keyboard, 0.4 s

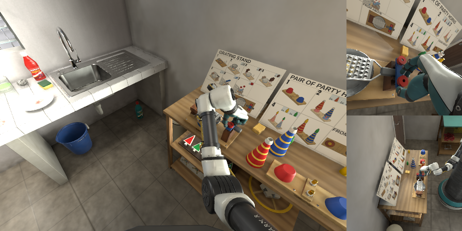R 266 520 474, 0 100 0, 93 0 36, 33, tips 15 23 124, 24 71 125, 6 71 125, -10 40 65, -22 39 59. Base. Head -1 43. Camera 657, 0 70 71, 100 0 0

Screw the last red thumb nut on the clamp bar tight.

> r1 q46
